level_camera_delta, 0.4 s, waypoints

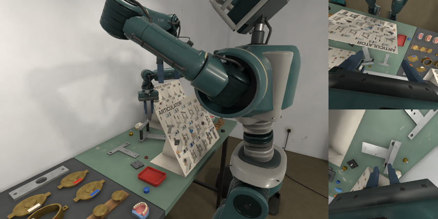R -91 345 988, 1 100 1, -97 1 -26, 25. L 21 119 765, 1 100 0, -57 0 -82, 110. Base. Camera 510, 0 32 95, 100 1 0

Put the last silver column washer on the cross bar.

R584459562500603501500 L500500500 B500500500
